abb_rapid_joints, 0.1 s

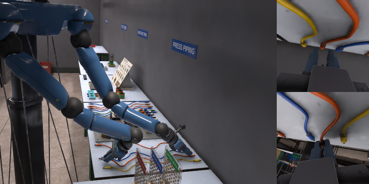R joints -38 38 34 21 -108 -5, 363 97 837, -66 -8 -75, 53 -76 -38, 11. L joints 11 26 50 -42 -40 -121, 682 426 833, 54 54 -64, -70 71 0, 24. Torso joints 737. Base. Camera 1061 -859 1559, -47 83 -29, 86 51 7
T_ROB_R: MoveAbsJ [-37.6,38.1,33.7,20.9,-108.0,-4.6], vmax, fine, tool0;
T_ROB_R: g_MoveTo 11.0;
T_ROB_L: MoveAbsJ [10.6,25.6,50.4,-42.5,-39.6,-121.2], vmax, fine, tool0;
T_ROB_L: g_MoveTo 24.3;
Set_torso [737.2];
Set_base [0.0,0.0,0.0];

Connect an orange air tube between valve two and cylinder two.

T_ROB_R: MoveAbsJ [-37.6,38.0,33.9,20.9,-108.1,-4.6], vmax, fine, tool0;
T_ROB_R: g_MoveTo 0.4;
T_ROB_L: MoveAbsJ [11.2,28.7,43.5,-45.4,-36.4,-117.7], vmax, fine, tool0;
Set_base [0.0,0.1,0.0];
